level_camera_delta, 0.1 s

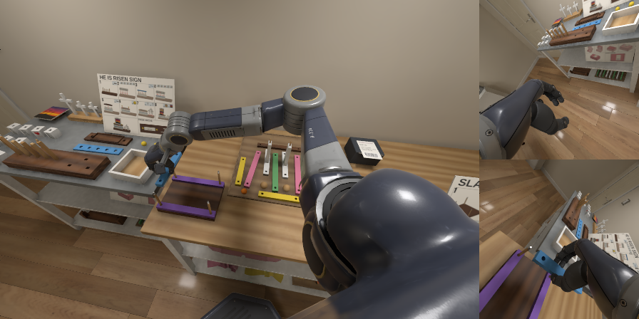R -256 479 405, 3 99 16, -99 0 17, 19, tips 15 30 124, 23 63 125, 6 63 125, -10 42 56, -22 41 51. L -537 402 -21, 0 100 0, 70 0 -72, 32, tips 15 -23 124, 23 -70 125, 7 -70 125, -10 -40 66, -22 -39 59. Base. Head -34 46. Camera 623, 0 72 69, 100 0 0

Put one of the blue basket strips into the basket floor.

R478498480500501500486t502521493i499490497m500490496r500500500l501499501 L500500500500500500501t500500500i500500500m500500500r500500500l501500499 B500500500
